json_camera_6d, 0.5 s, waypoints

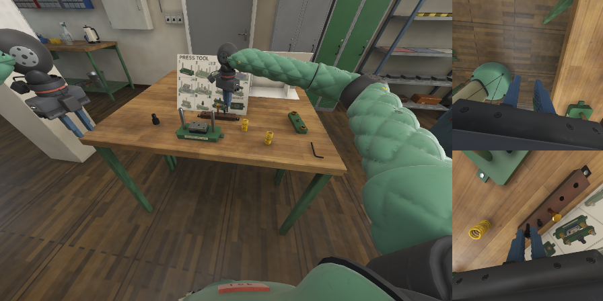R 6 -240 762, 0 73 69, -73 -47 49, 12. L -452 -64 479, 0 73 69, 31 -65 69, 26. Camera 1314, 0 -73 -69
{"right": {"position": [0.006, -0.240, 0.762], "rotation": [-0.679, 0.504, -0.534, -0.734, -0.470, 0.491], "gripper": 0.012}, "left": {"position": [-0.452, -0.064, 0.479], "rotation": [-0.952, -0.211, 0.221, 0.305, -0.653, 0.693], "gripper": 0.026}}

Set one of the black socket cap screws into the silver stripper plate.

{"right": {"position": [-0.064, -0.211, 0.708], "rotation": [0.113, 0.680, -0.725, -0.994, 0.077, -0.082], "gripper": 0.000}, "left": {"position": [-0.452, -0.064, 0.479], "rotation": [-0.952, -0.212, 0.220, 0.305, -0.651, 0.695], "gripper": 0.026}}
